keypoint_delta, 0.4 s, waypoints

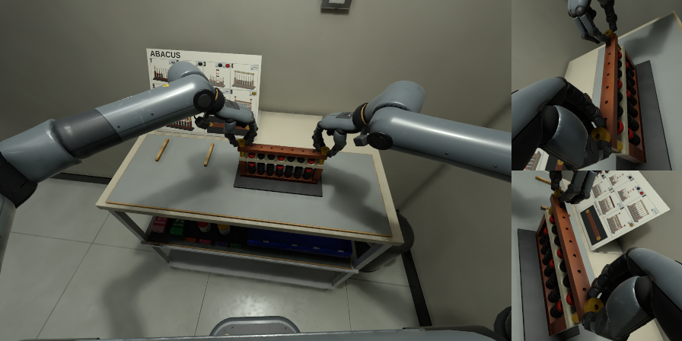R 194 456 432, 0 100 0, -64 0 77, 17, tips 17 30 123, 25 64 125, 6 64 125, -13 42 57. L -42 455 463, -1 100 1, -93 -1 -36, 16, tips 17 -31 124, 25 -64 124, 6 -65 125, -13 -41 57. Camera 635, 0 79 62, 100 0 0

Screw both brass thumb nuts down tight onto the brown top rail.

R498500501476501510523500497t501515495i499492498m500492497r500499500 L499499502514500519488500480t501485495i500506498m500509497r500500500
